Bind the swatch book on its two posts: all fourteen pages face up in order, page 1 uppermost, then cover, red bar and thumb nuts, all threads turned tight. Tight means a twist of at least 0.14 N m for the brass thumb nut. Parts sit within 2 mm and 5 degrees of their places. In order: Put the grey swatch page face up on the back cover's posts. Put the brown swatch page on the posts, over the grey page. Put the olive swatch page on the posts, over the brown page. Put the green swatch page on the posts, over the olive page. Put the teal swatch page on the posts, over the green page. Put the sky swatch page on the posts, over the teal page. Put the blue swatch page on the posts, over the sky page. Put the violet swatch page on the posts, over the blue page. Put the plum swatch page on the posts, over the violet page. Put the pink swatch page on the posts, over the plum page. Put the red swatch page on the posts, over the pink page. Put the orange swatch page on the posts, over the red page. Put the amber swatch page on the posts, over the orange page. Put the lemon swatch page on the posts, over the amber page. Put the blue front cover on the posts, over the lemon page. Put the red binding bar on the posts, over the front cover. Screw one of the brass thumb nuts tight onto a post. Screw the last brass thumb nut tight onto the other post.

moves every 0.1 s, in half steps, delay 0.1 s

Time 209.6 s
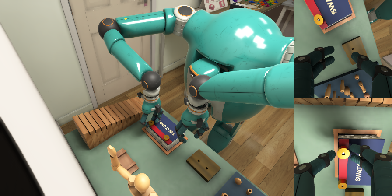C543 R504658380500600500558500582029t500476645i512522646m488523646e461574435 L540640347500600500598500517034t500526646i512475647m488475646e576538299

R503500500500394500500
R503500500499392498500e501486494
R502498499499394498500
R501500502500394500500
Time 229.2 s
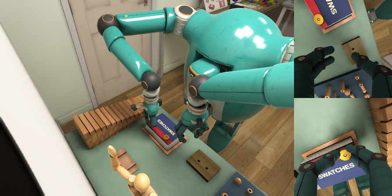C543 R503658379499600500476500597013t500486644i512513645m488520647e462571433 L540640347500600500598500517034t500526646i512475647m488475646e576538299

hold
R507502500500512497500
R507502500500522497500
R507502500499526498500i500488495m500477491
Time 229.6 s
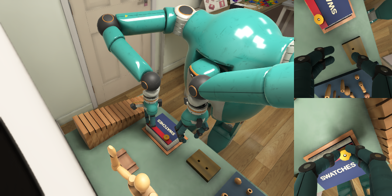C543 R503658379499600500482500598013t500486644i512512645m488520647e462571434 L540640347500600500598500517034t500526646i512475647m488475646e576538299

R507502500500526500500
R509504499502516499500
hold
R509504499499502498500t500517492i500490495m500476489
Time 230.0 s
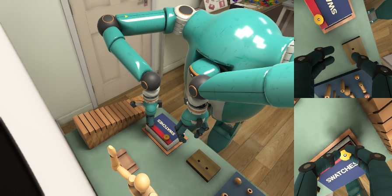C543 R503658379499600500497499600012t500487644i512512645m488521647e461572434 L540640347500600500598500517034t500526646i512475647m488475646e576538299

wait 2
Rt500513495i500492497m500481493
Rt500504498i500497499m500493498
Rt500499500i500501500m500501500
Rt500498500i500502500m500502500
R509496499t500497500i500503500m500503500
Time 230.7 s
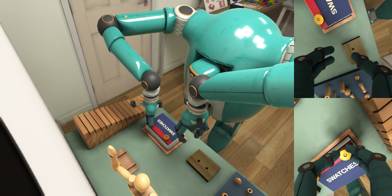C543 R503658379499600500497500600015t500485644i512513645m488522647e461572434 L540640347500600500598500517034t500526646i512475647m488475646e576538299

R507486500t500496500i500504500m500503500
R505468504502504499500t500486501i500516501m500510500
R500450507500512500500t500479501i500526500m500516499
R495438521500530500500t500481501i500520501m500512499
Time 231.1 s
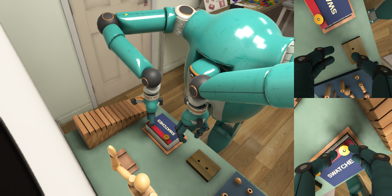C543 R504651380500600500502500600038t500473645i512527646m488531647e461568436 L540640347500600500598500517034t500526646i512475647m488475646e576538299

R493438535500548500500e497454544
R493452549500566500500e497460554
R492468555500574500500e496474560
R492486545502560499500e498490548
